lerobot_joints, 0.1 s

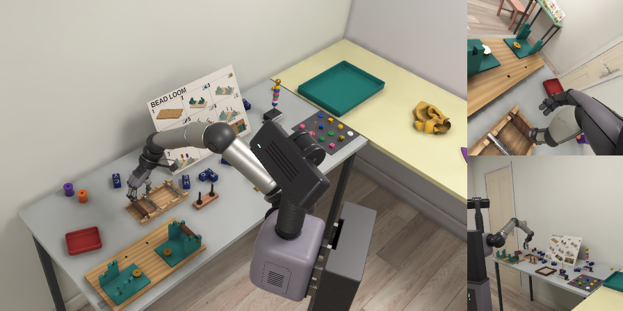R joints 124 5 -12 73 50 -54 -106, 578 -173 905, -4 -6 -100, 43 90 -7, 33, tips 12 16 105, 20 62 105, 5 62 105, -8 34 55. Torso joints 741. Base. Camera -48 847 2210, 22 -70 -68, -93 -35 7
{"j1.pos": 124.2, "j2.pos": 5.2, "j3.pos": -11.6, "j4.pos": 72.9, "j5.pos": 50.1, "j6.pos": -54.4, "j7.pos": -106.3, "grip.pos": 41, "thumb_x.pos": 12.3, "thumb_y.pos": 16.0, "thumb_z.pos": 104.8, "index_x.pos": 20.1, "index_y.pos": 62.0, "index_z.pos": 105.0, "middle_x.pos": 5.1, "middle_y.pos": 62.0, "middle_z.pos": 105.2, "ring_x.pos": -8.4, "ring_y.pos": 33.5, "ring_z.pos": 55.4, "t1.pos": 741.4, "forward.pos": 0.0, "left.pos": 0.0, "turn_left.pos": 0.0}

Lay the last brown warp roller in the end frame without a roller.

{"j1.pos": 116.7, "j2.pos": 9.7, "j3.pos": -8.2, "j4.pos": 67.0, "j5.pos": 51.9, "j6.pos": -52.7, "j7.pos": -110.8, "grip.pos": 42, "thumb_x.pos": 12.5, "thumb_y.pos": 15.7, "thumb_z.pos": 104.8, "index_x.pos": 20.2, "index_y.pos": 62.1, "index_z.pos": 105.0, "middle_x.pos": 5.1, "middle_y.pos": 62.0, "middle_z.pos": 105.2, "ring_x.pos": -8.4, "ring_y.pos": 33.5, "ring_z.pos": 55.5, "t1.pos": 741.5, "forward.pos": 0.0, "left.pos": 0.0, "turn_left.pos": 0.0}
